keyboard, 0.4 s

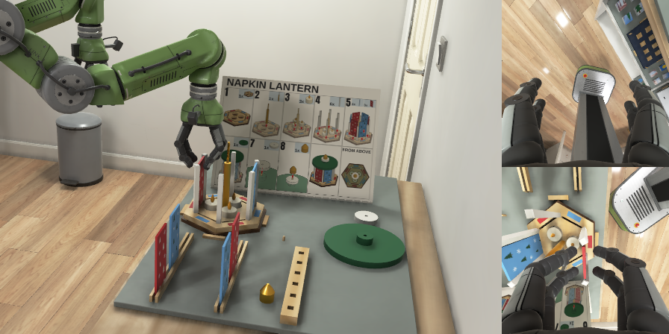R -82 507 1286, 0 100 -1, -99 0 17, 23, tips 18 -19 147, 18 20 146, -18 19 146, -18 -19 147. L -385 436 1523, 0 100 0, 66 0 -75, 126, tips 18 74 147, 18 -74 147, -18 -74 147, -18 74 147. Base. Camera 657, 3 37 93, 100 -7 0

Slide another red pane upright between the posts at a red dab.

R> d1 r39 s42 i1 q1 x1
